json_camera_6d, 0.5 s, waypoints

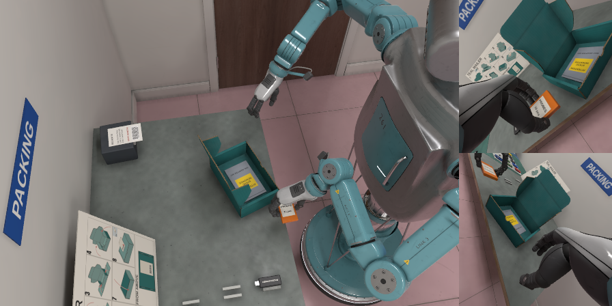R 115 -150 1375, -3 52 85, -76 55 -36, 57, tips 15 11 125, 21 83 125, 4 83 125. L 170 164 1204, 1 59 81, 99 -15 9, 43, tips 17 -18 124, 21 -77 125, 4 -76 125. Base. Camera 1211, -2 -55 -84
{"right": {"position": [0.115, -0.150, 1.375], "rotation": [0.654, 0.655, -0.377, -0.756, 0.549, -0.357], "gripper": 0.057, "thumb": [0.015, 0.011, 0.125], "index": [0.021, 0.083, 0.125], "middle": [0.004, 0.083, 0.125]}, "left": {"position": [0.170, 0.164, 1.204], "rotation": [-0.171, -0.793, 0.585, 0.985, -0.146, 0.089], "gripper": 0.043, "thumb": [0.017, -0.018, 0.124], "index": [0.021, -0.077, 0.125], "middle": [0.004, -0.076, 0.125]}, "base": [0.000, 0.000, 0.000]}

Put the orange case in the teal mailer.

{"right": {"position": [0.115, -0.150, 1.375], "rotation": [0.654, 0.655, -0.378, -0.756, 0.549, -0.358], "gripper": 0.057, "thumb": [0.015, 0.011, 0.124], "index": [0.021, 0.083, 0.125], "middle": [0.004, 0.083, 0.125]}, "left": {"position": [0.123, 0.079, 1.271], "rotation": [0.012, -0.806, 0.592, 1.000, 0.004, -0.015], "gripper": 0.029, "thumb": [0.016, -0.030, 0.122], "index": [0.021, -0.069, 0.124], "middle": [0.004, -0.071, 0.124]}, "base": [0.000, 0.000, 0.000]}
